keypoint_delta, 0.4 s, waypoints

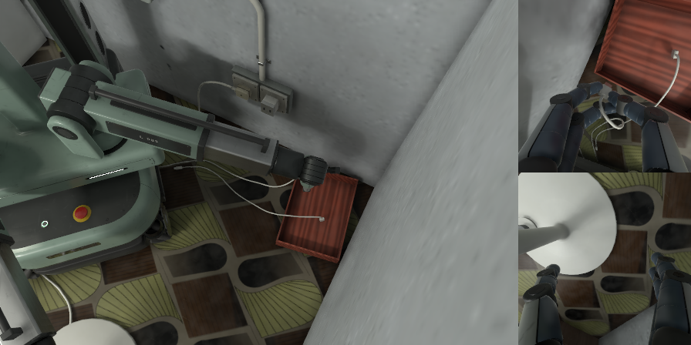R -386 1084 -61, 0 100 0, 96 0 29, 126, tips 0 -75 146, 12 74 147, -12 74 147. L 117 1102 502, 2 92 40, 0 40 -92, 0, tips 0 12 142, 12 -11 148, -12 14 135. Camera 1277, -2 91 42, 100 2 0

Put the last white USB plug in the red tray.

R500500500 L535582531555503389555521392t500469479i500537476m500507496
